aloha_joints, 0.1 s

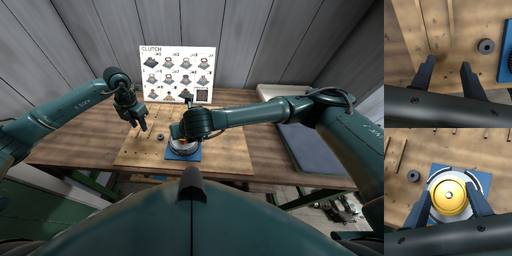R joints 80 19 -93 120 -137 83 83, 423 32 118, 55 22 -80, 35 -94 -1, 55. L joints 64 45 -63 101 -107 100 26, 468 220 96, 0 -1 -100, -41 -91 1, 42. Torso joints 372. Base. Head 0 49. Camera 108 0 497, 66 0 -75, 0 -100 0
[1.111, 0.785, -1.092, 1.760, -1.860, 1.754, 0.447, 0.38, 1.403, 0.335, -1.631, 2.086, -2.395, 1.440, 1.451, 0.50, 0.372, 0.000, 0.000, 0.000, -0.002, 0.851]

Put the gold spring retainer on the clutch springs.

[1.111, 0.785, -1.092, 1.759, -1.860, 1.753, 0.447, 0.38, 1.396, 0.335, -1.637, 2.083, -2.405, 1.436, 1.452, 0.42, 0.372, 0.000, 0.000, 0.000, 0.000, 0.851]
